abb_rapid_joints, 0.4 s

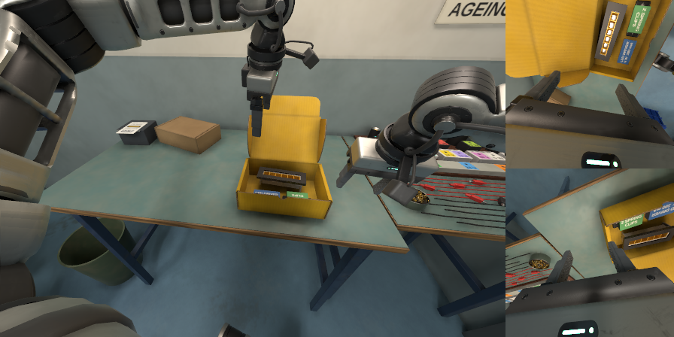R joints 102 35 -90 111 -96 84 -111, 457 -84 131, 33 8 -94, -15 99 4, 66. L joints 124 31 -106 86 -76 91 -30, 511 165 229, 23 11 -97, -96 -13 -25, 104. Torso joints 302. Base. Head 22 38. Camera 120 32 388, 73 29 -62, 37 -93 0
T_ROB_R: MoveAbsJ [101.6,35.0,-89.6,111.0,-96.5,83.8,-111.4], vmax, fine, tool0;
T_ROB_R: g_MoveTo 66.4;
T_ROB_L: MoveAbsJ [124.0,30.8,-106.4,86.1,-75.9,90.9,-30.3], vmax, fine, tool0;
T_ROB_L: g_MoveTo 103.5;
Set_torso [301.9];
Set_base [0.0,0.0,0.0];
Set_head [21.9,38.1];

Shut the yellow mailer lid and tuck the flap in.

T_ROB_R: MoveAbsJ [104.3,48.7,-89.1,108.7,-86.1,90.1,-121.3], vmax, fine, tool0;
T_ROB_L: MoveAbsJ [118.9,18.0,-106.1,58.6,-80.4,86.3,-39.4], vmax, fine, tool0;
Set_base [0.2,0.0,0.0];
